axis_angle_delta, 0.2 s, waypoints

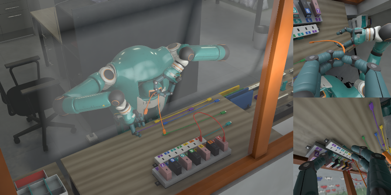R 409 -244 183, 9 41 -91, -75 63 21, 46, tips 0 -32 146, 12 31 146, -12 31 146. L 391 -121 333, 0 -71 -71, -31 -67 67, 0, tips 0 7 130, 12 -4 131, -12 -3 130. Base. Camera 1545 -871 1233, -72 42 -55, 53 85 -4

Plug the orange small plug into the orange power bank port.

right position: 0.0 0.0 0.0; rotation: 0.14 0.01 -0.99 0.5; gripper: 4.5; thumb: 0.0 0.0 0.0; index: 0.0 0.0 0.0; middle: 0.0 0.0 0.0
left position: 0.0 0.0 0.0; rotation: -0.25 0.13 -0.96 0.5; thumb: 0.0 -1.2 -0.9; index: 0.0 1.1 -0.6; middle: 0.0 0.9 -0.6
base: -0.1 3.2 0.1
